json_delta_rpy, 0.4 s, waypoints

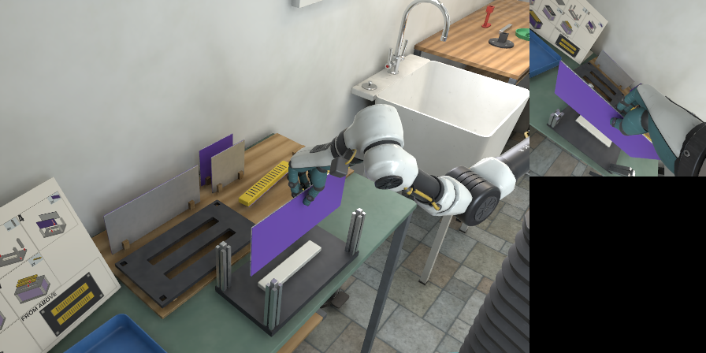R 634 -315 1162, 2 -5 -100, 48 -87 5, 0, tips 15 39 125, 20 54 126, 4 53 124, -13 49 122, -28 50 110. Base. Camera 1061 265 1742, -40 -69 -60, -88 48 4

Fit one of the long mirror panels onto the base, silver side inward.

{"arm": {"position": {"x": -0.6, "y": 0.0, "z": 1.0}, "thumb": {"thumb_x": 0.2, "thumb_y": 13.1, "thumb_z": -4.4}, "index": {"index_x": -0.1, "index_y": -9.0, "index_z": -3.1}, "middle": {"middle_x": 0.1, "middle_y": -1.8, "middle_z": -0.9}, "ring": {"ring_x": 0.6, "ring_y": -1.8, "ring_z": -0.8}, "little": {"little_x": 0.1, "little_y": 0.0, "little_z": 0.0}}, "base": {"forward": -64.6, "left": 3.7, "turn_left": 0.1}}
